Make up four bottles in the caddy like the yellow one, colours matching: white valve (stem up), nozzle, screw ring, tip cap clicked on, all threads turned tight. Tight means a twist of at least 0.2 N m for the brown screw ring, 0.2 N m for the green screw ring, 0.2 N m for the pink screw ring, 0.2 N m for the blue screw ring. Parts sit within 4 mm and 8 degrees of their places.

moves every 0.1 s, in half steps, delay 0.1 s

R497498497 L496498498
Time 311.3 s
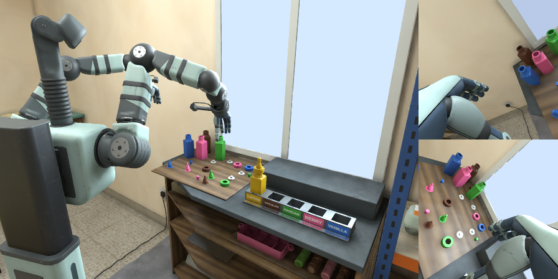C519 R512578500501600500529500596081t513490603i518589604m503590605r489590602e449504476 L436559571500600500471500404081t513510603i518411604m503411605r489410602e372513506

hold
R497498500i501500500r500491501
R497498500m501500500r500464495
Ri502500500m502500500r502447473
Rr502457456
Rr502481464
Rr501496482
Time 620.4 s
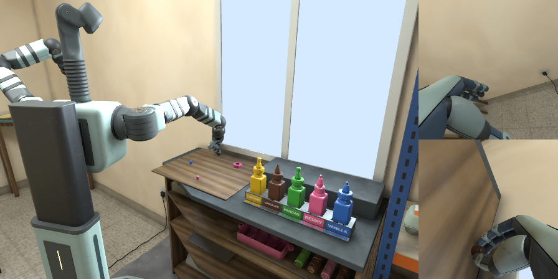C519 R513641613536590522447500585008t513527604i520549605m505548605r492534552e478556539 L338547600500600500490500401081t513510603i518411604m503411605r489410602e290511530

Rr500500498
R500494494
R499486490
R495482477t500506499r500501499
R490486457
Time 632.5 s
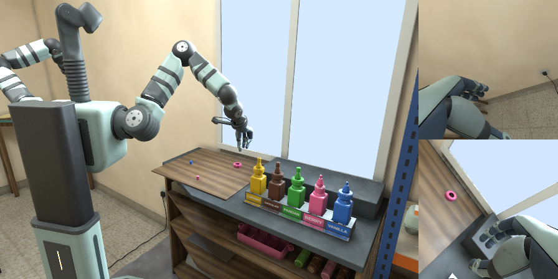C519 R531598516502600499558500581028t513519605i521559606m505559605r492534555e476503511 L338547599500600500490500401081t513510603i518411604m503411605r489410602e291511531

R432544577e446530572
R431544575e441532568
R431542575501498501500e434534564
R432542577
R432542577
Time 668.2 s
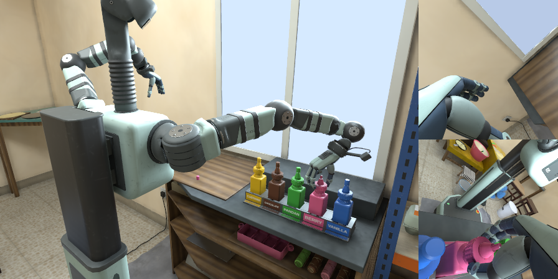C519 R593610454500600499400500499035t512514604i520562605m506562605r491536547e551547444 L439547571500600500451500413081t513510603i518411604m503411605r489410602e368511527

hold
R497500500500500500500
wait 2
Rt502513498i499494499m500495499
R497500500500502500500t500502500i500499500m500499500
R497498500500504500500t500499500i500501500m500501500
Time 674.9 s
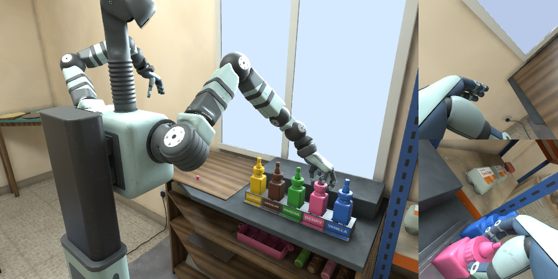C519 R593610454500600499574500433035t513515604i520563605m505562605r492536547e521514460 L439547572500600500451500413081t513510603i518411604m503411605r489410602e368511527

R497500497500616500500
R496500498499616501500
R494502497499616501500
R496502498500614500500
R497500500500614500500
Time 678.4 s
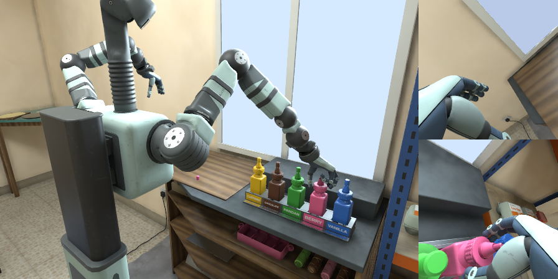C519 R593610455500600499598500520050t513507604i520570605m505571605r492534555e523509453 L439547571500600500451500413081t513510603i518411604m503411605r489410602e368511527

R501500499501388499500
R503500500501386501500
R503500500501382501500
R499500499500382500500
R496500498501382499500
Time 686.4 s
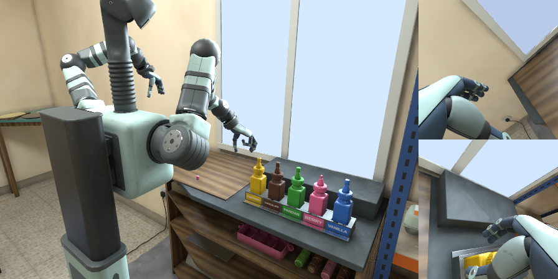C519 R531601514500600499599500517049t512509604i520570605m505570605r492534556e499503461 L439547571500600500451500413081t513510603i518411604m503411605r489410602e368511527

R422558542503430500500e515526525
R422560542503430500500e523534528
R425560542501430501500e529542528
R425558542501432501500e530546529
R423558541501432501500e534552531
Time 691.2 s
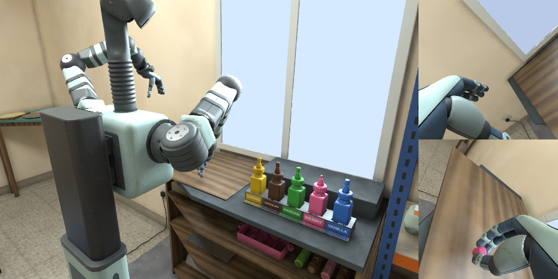C519 R493633534501600500476500597008t513527605i520547605m505547605r492534551e519527472 L439547572500600500451500413081t513510603i518411604m503411605r489410602e368511527

R561438451
R561436451
R561436451
R561436451
R561436451e528460422
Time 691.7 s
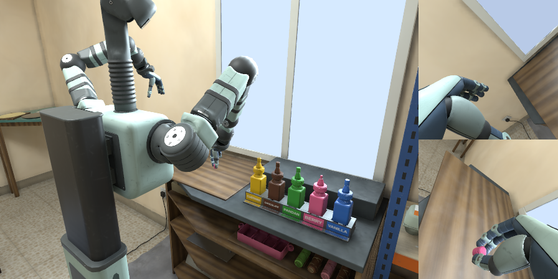C519 R510616521501600500476500597008t513527605i520547605m505547605r492535549e528513454 L439547571500600500451500413081t513510603i518411604m503411605r489410602e368511527

R561436451
R563436450
R561436451
R561436451
R561436451
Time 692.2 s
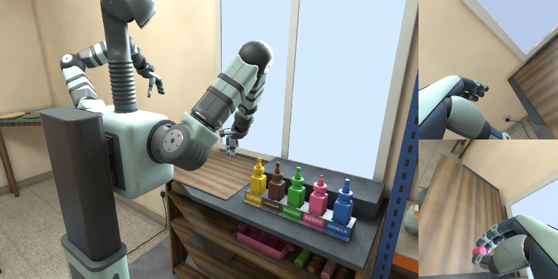C519 R527599509501600500476500597008t513527605i520547605m505547605r492535549e532504431 L439547571500600500451500413081t513510603i518411604m503411605r489410602e368511527

R560438453
R552448460
R541458468
R522476482
R506492495
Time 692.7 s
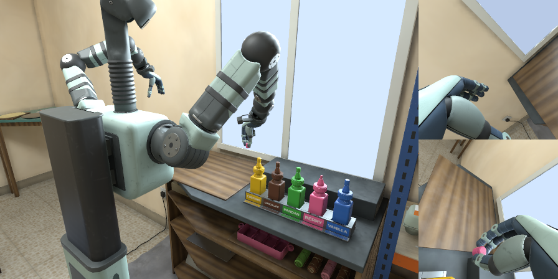C519 R539587499501600500476500597008t513527605i520547605m505547605r492535549e531501417 L439547571500600500451500413081t513510603i518411604m503411605r489410602e368511527

hold
R499500499
hold
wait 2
R497500497
hold
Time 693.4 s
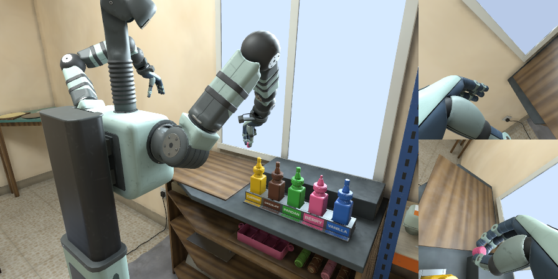C519 R539587499501600500476500597008t513527605i520547605m505547605r492535549e531500417 L439547571500600500451500413081t513510603i518411604m503411605r489410602e368511527

hold
hold
B500497500
B500487500
B500473500
B500459499
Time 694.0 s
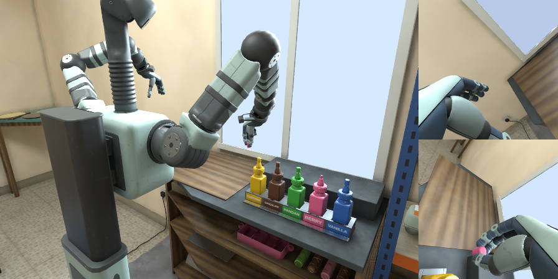C519 R540587498501600499476501597008t513527605i520547605m505547605r492535549e536500413 L440548570500600500451500413081t513510603i518411604m503411605r489410602e372511523

B500449499
B500443499
R500498497 B500441499
B500444499
B500450499
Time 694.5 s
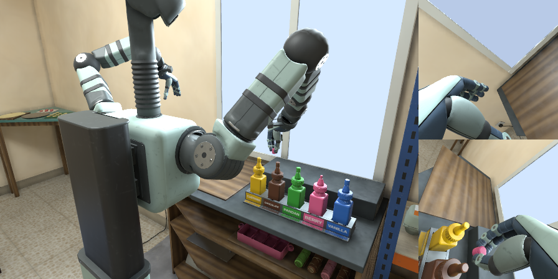C519 R565587478500600500477500597008t513527605i520547605m505547605r492535549e558500394 L465547550499600501450500413081t513510603i518411604m503411605r489410602e395511505

B500460500
B500472500
B500487500
hold
hold
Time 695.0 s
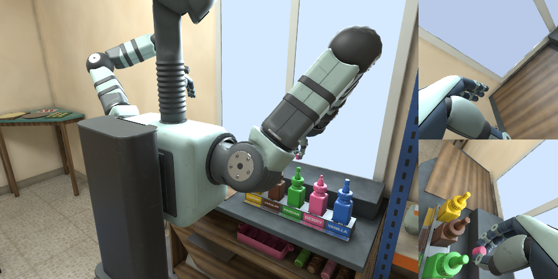C519 R577587468500600500477500597008t513527605i520547605m505547605r492535549e568500386 L478547540499600501450500413081t513510603i518411604m503411605r489410602e405512497

hold
hold
hold
hold
hold
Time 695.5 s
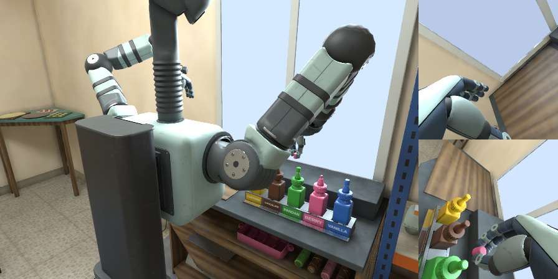C519 R576587469501600500477500597008t513527605i520547605m505547605r492535549e568500386 L476547541500600500450500413081t513510603i518411604m503411605r489410602e405511497

hold
R507504490500504500500
R523510478500506500500
R545518464500508500500
R558524454500508500500
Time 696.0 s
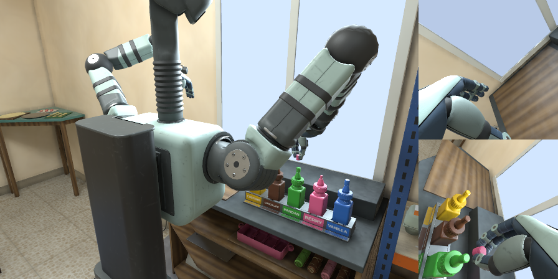C519 R579589466501600500479500598008t513527605i520547605m505547605r492535549e570502383 L476547541500600500450500413081t513510603i518411604m503411605r489410602e405511497

R556524454500508500500
R547520462500508500500
R534516472500508500500
R523510478500506500500
R513504488500504500500
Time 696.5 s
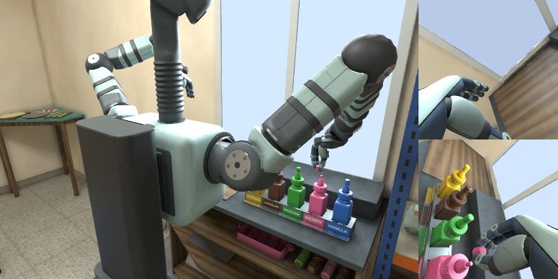C519 R592595456500600499487501599008t513527605i520547605m505547605r492535549e573505378 L476547541500600500450500413081t513510603i518411604m503411605r489410602e405511497

hold
hold
hold
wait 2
R497498500
hold
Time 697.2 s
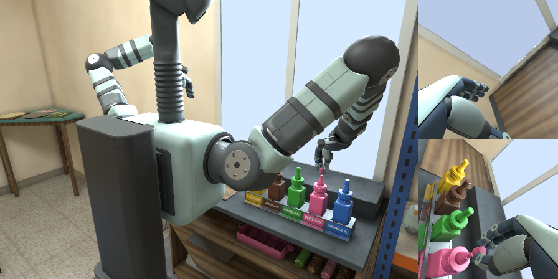C519 R593595455500600499488501599008t513527605i520547605m505547605r492535549e574505378 L476547541500600500450500413081t513510603i518411604m503411605r489410602e405511497

hold
hold
R497506497
R497512497
R497516497
R499516499
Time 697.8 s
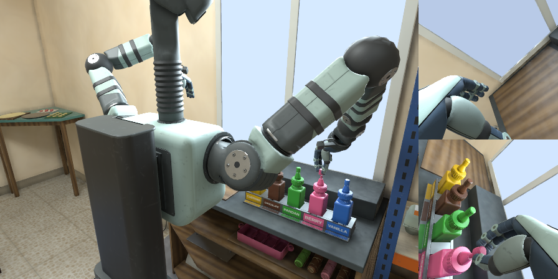C519 R593597455500600499488501599008t513527605i520547605m505547605r492535549e574506378 L476547541500600500450500413081t513510603i518411604m503411605r489410602e405511497

R499514499
R500514497
hold
hold
R497498497
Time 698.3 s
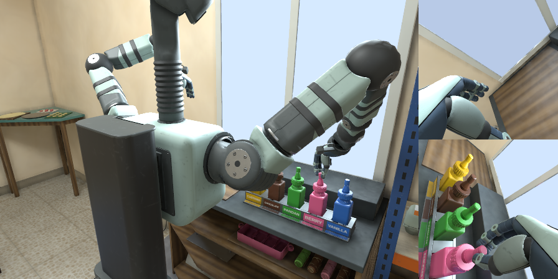C519 R593600455500600499488501599007t513528605i520548605m505547605r492535549e576507379 L476547541500600500450500413081t513510603i518411604m503411605r489410602e405511497

hold
hold
R499500499500502500500t500504499i499498500m500499500
Rt500502500i500499500
R499498499500502500500t500499500i500500499m500500499
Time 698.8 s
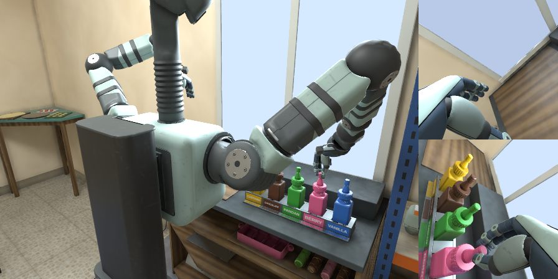C519 R593600455500600499489501599008t513527605i520548606m505548605r492535549e575507379 L476547541500600500450500413081t513510603i518411604m503411605r489410602e405511497

R499498499500504500500i500501500m500501500
R499498499t500499500i500501500
R499496499501502499500t500499500i500502500m500502500
R499492499501498499500t500497500i500503500m500504500
R500486497500494500500t500495500i500506500m500507500r500499502
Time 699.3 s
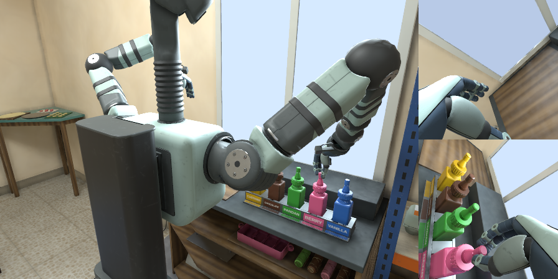C519 R593599455500600500490500600012t512525605i521550605m505550605r492535549e575507379 L476547541500600500450500413081t513510603i518411604m503411605r489410602e405511497

R500474497t500497500r500499504
R499462499t500499500r500499504
R499462499i499501500r500500504
R499470499
R499484499r500500502
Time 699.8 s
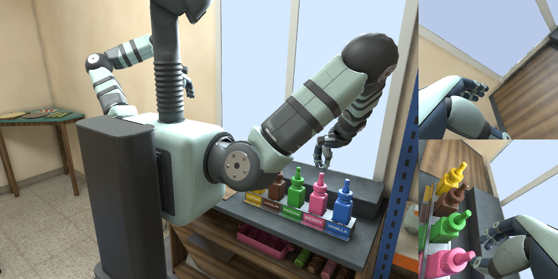C519 R593591455500600500488501599020t512522605i520555605m505556605r492534555e572504377 L476547541500600500450500413081t513510603i518411604m503411605r489410602e405511497

hold
hold
hold
Rt500501500i500501500
Rt513506500i501511501m500504501r500500501
Rt533520493i502530498m500516504r500499513
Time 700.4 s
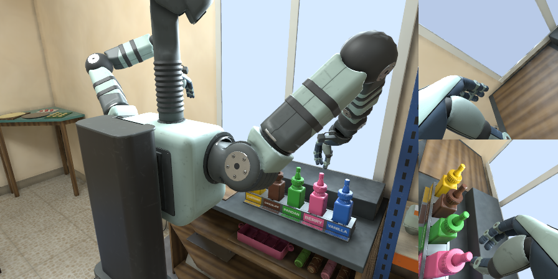C519 R593591455500600499489501599020t513523605i520556605m505556605r492534555e572504377 L476547541500600500450500413081t513510603i518411604m503411605r489410602e405511497

Rt541535480i503550487m500543500r497521540
Rt529546467i502551477m499564483r494565539
Rt503548463i500532481m498552478r494582514
Rt489533474m498528481r497563490
Rt489515489i500506494m499509491
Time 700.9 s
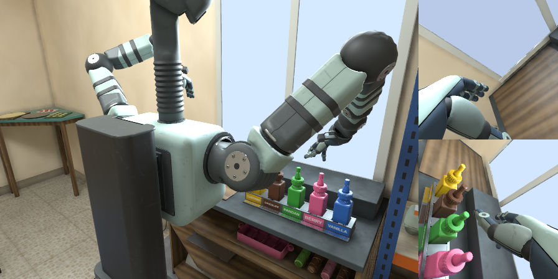C519 R593591455500600500489501599028t557579567i522616586m504623592r486603597e572504376 L476547541500600500450500413081t513510603i518411604m503411605r489410602e405511497

Rt494504499m500504496r500508493
R500500497501502499500t498501500r500505494
R506506495506512495500m500501499r500505495
R513512493512524492500i500501499
R523522492515530489500i500500499
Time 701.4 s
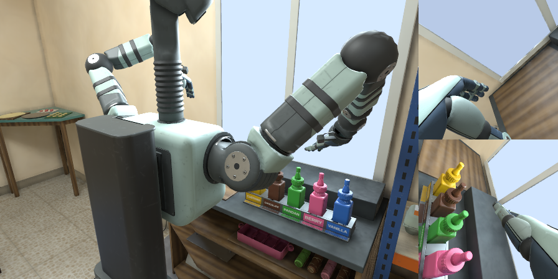C519 R594592455503600502495498600025t547587563i522621582m504629586r485622582e572504374 L476547541500600500450500413081t513510603i518411604m503411605r489410602e405511497

R530528491517532489500r500500499
R533532491519532491500r500501498
R534532493517530492500e527532485
R534532493517530492500r500501499
R533532491519530494500
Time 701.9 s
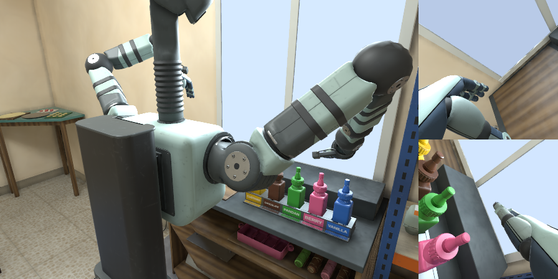C519 R603600453514598515522482596025t547587562i523621581m504629586r486621583e578511370 L476547541500600500450500413081t513510603i518411604m503411605r489410602e405511497

R533530491520530495500i500500501
R533530491521530494500r499502498
R526526492521530494500
R520522492521528497500
R514514495523528498500
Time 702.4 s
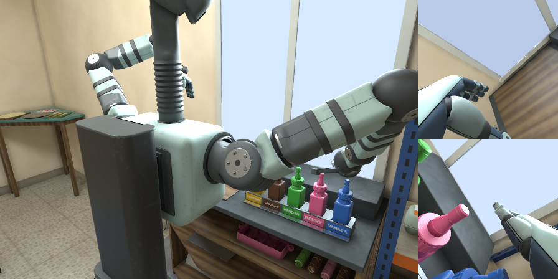C519 R612608452525593528546463581025t547587562i523621582m504629586r485622582e585523367 L476547541500600500450500413081t513510603i518411604m503411605r489410602e405511497

R509510495521526497500
R504504496513516499500
R500500497504506499500
hold
hold
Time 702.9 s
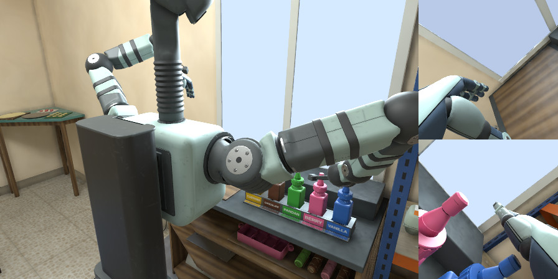C519 R614610451531589534557454568025t547587562i522621582m504629586r485622582e588529366 L476547541500600500450500413081t513510603i518411604m503411605r489410602e405511497

R499512499
R499524499
R500526497
R500520497
R499516499
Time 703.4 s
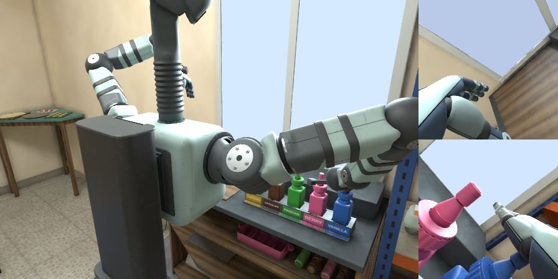C519 R614614451531589534557454568025t547587562i522621582m504629586r485622582e589533367 L476547541500600500450500413081t513510603i518411604m503411605r489410602e405511497

R497516500499500501500
R497520497
R499526496
R502528496499500501500
R502530496
